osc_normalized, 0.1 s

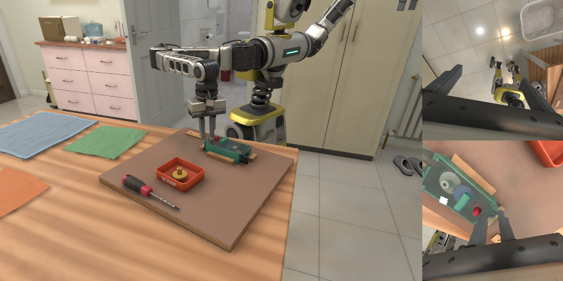R 136 -464 1010, 0 0 -100, -35 -94 0, 21. L 386 265 1375, 0 0 -100, 0 -100 0, 110. Base. Camera 733 -957 1400, -67 57 -47, 65 76 0

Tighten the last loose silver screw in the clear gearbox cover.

[-0.001, 0.001, -0.013, 0.001, 0.001, 0.007, 0.62, 0.000, 0.000, 0.000, 0.000, 0.000, 0.000, -1.00, 0.000, 0.000, 0.000]
